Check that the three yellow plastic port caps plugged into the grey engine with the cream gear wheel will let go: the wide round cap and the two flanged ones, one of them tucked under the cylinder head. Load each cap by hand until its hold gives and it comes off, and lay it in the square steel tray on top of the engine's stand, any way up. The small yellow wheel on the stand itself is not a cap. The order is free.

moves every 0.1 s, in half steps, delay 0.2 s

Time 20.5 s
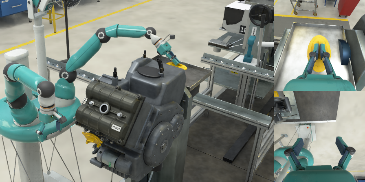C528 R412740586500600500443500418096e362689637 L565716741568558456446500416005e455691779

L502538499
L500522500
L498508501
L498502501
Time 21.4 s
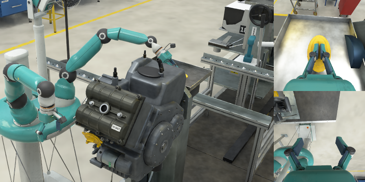C528 R412740586500600500443500418096e362689637 L567728741569558456446500416005e456692780

hold
hold
hold
hold
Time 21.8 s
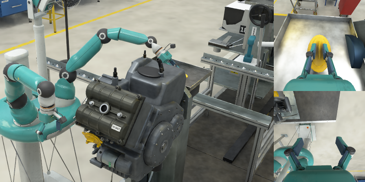C528 R412740586500600500443500418096e362689637 L567728741569558456446500416020e456692780

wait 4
L501496502
hold
hold
L498498501
R498498501499498498495 L497494502
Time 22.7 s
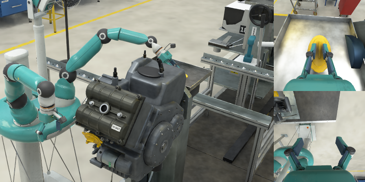C528 R412740586500600500443500418096e362689637 L567728741569558456446500416020e456692780

R499498496491492497500 L490476507
R503500491483484493486 L479456512500500500505
R505504487471474486500 L462436522503504501500
R507506483461466483488 L443426530506510501516
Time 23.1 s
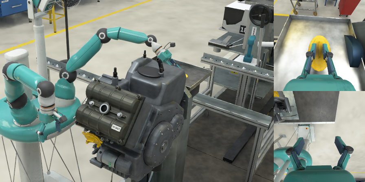C528 R413741585503600494448496414084e360687639 L565724742569558456446500416020e454690781

R509504482459462482500 L428428533506514501500
R512504482459462482485 L419438531508518502517
R515506483459462482500 L413446526509522503500
R516506484459460482485 L408450518509526503516
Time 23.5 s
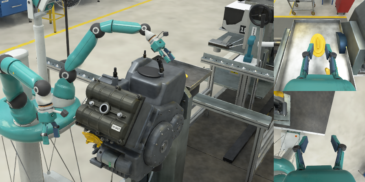C528 R415743581518594471468478408071e352682645 L553711748565560453440503420037e446685784

R517504486459460482500 L403454511508530502500
R518504488458460481485 L401458505508532502518
R521506488458462481500 L399464494507536503500
R525506490459462480484 L398470483507540503518
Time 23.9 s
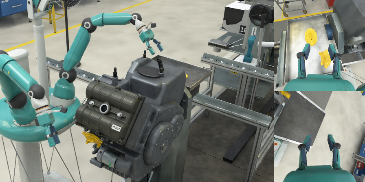C528 R419745577543576452493449414047e342678650 L531699752553564445424508436062e430678789

R526506492459460480500 L399476470506544501500
R526506492459462480486 L400482460504548502511
R528506495461462476500 L403490448503552505500
R531506496462462473494 L409496439502554506500
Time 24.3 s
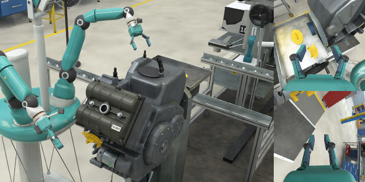C528 R424746576565555448505428430029e340679650 L512695747537567435409510459082e422676791

R533508499462464470500 L415500430499556506500
R533506502463466467500 L421504424499558506500
R533504502465468466500 L426510420498560508500
R533502502467468462500 L432512416498560508500
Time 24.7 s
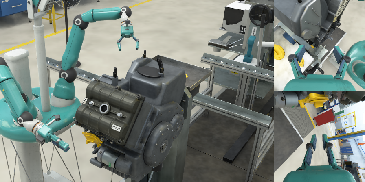C528 R432748575588522459503409458020e344686638 L490694732503568427400507502086e422675791

R532502504467470459500 L439514411498560508500
R531504506467472459500 L444516412498556508500
R526502506468478461500 L456514429497546507500
R522500507473482465500 L468510449498532504500
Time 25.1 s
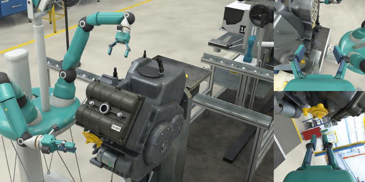C528 R438749576597492476486404478020e350696626 L478697716472567432408502539086e429677785

R515498507483486475500 L483504475499518503500
R508498504490492485500 L493500493
R502496503494496492500
hold
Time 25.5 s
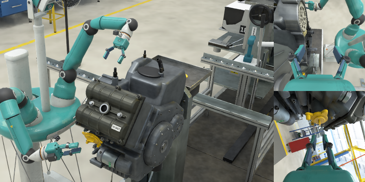C528 R442750577595469491468406491020e357711616 L473699706457566439418500557086e437678777

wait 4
R498496501
hold
hold
hold
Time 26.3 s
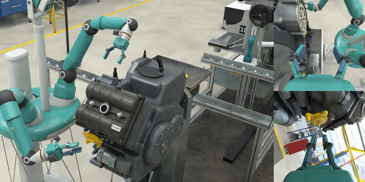C528 R442750577594466493466406492020e358713615 L473700707457566438418500557086e437679777

R509492503
R522486507
R536482514
R543478517
R540480516
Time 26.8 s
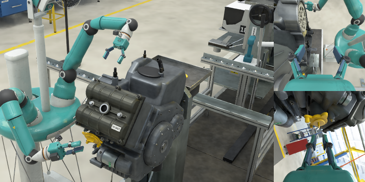C528 R446748578594466493466406492020e359712616 L473700707457566438418500557086e437679777

R530484516
R519490514
R510492508
R503494505
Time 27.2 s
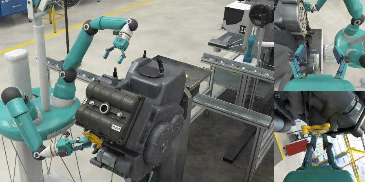C528 R454745582594466493466406492019e363711618 L473700707457566438418500557086e437679777

hold
hold
R498498501498500501481
hold
R498496501500500500500
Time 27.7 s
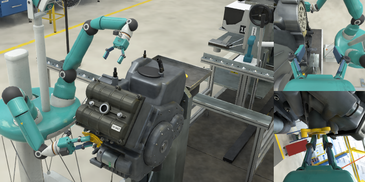C528 R455745582594466493466406492019e364710619 L473700707457566438418500557086e437679777

hold
hold
hold
L498496501
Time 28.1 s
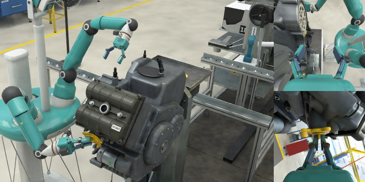C528 R455745583594467493466406492005e364710619 L473700707457566438418500557086e437679777

hold
hold
hold
hold
R497494499
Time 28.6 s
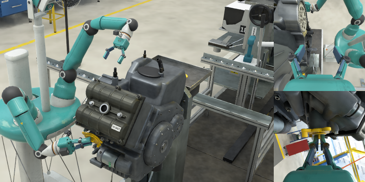C528 R455745583594467493467406492005e364710619 L473699706457566438418500557086e437679777

hold
R498498501
hold
hold
hold
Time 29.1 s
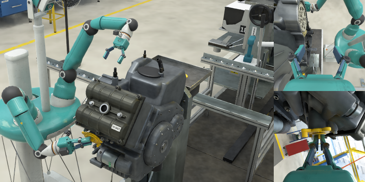C528 R455744582594467493466406492005e364710619 L473699706457566438418500557086e437679777

R498498497
R495500493
R492502491
R486502487
R476506483
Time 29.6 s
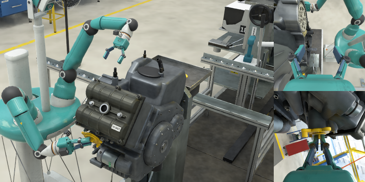C528 R454745581594467493466406492005e363710618 L473699707457566438418500557086e437679777

R468510481
R470510482
R478506486
hold
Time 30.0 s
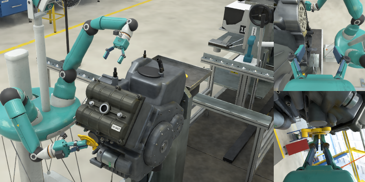C528 R449747578594467493466406492005e361712616 L473699707457566438418500557086e437679777

R497498499
hold
hold
R498498501
hold
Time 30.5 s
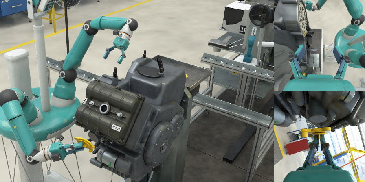C528 R447748576594467493466406492005e360713616 L473699707457566438418500557086e437679777

R498500501
hold
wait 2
R483494514494494499500
R462488529486488497500
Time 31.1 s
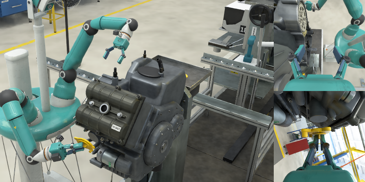C528 R447748576594467493466406492005e360713616 L473699707457566438418500557086e437679777

R439482545478480496500
R424478559471474493500
R419476566470470492500
R419474566471468493500
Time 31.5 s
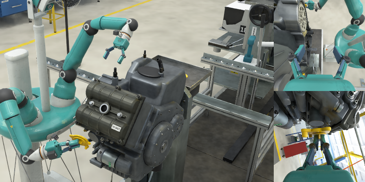C528 R439746582594465503465406498005e356711616 L473699707457566438418500557086e437679777

R423474572475466495500
R432472578483464500500
R453466586497460507500
R476462592513458515500
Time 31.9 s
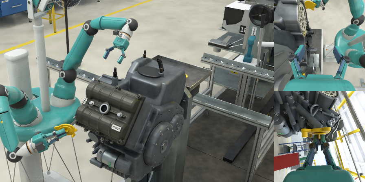C528 R423742596589465530461408509005e347707618 L473699706457566438418500557086e437679777

R498464589523462523500
R514466580531466527500
R525466575535468529500
R529468570536472531500
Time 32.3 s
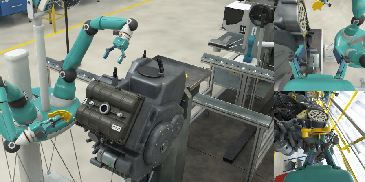C528 R417735615580470552470405492005e344698625 L473699707457566438418500557086e437679777

R529468567536472531500
R530468569537472528500
R532470571537474528500
R533472572536474531500
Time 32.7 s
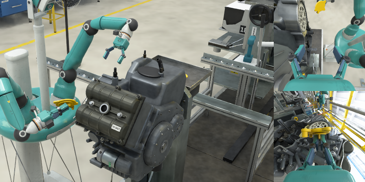C528 R423728630574472561496407463005e347692631 L473699707457566438418500557086e437679777

R537472574536472531500
R541474576535472529500
R547476579535474529500
R551478584535474529500
